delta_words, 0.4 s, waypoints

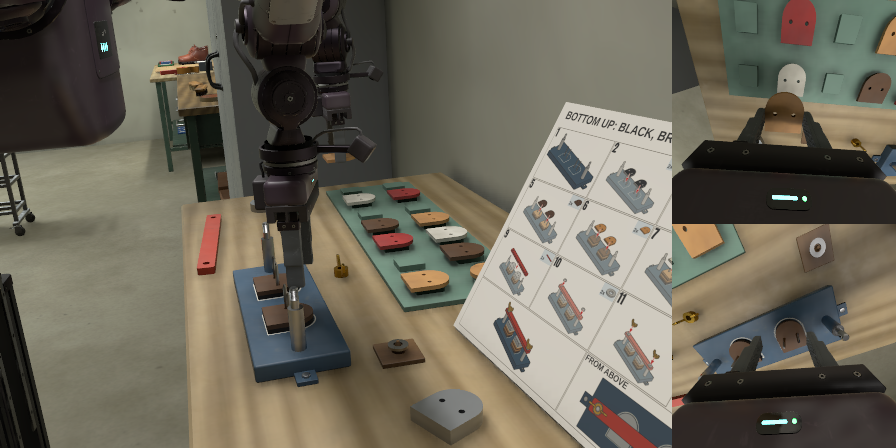R -65 306 775, 0 100 0, -9 0 -100, 64. L -17 283 1296, 1 100 0, 19 0 -98, 53. Base. Camera 398, -2 31 95, 100 7 0

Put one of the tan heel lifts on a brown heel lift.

R right 70 down 2 away 29 cw 46 open 3 L left 25 up 5 near 120 tipleft 1 close 10 B500500500
